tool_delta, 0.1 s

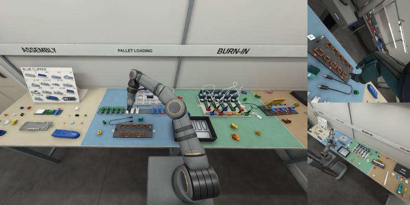R -153 526 418, -26 97 3, -14 0 -99, 10, tips 13 23 104, 13 55 105, 5 37 63. Base. Head 0 48. Camera 698, 0 74 67, 100 0 0

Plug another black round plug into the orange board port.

R501500500500500500501t499500500i500500500m500500500 B500509500
